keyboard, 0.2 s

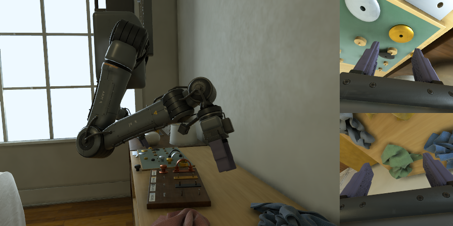R 139 200 649, 24 90 -37, 34 28 90, 94. L -182 396 1822, 43 88 21, -43 0 90, 62. Base. Camera 448, 0 9 100, 100 3 0

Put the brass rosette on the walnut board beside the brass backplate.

L> a2 r1 s2 k6 j12
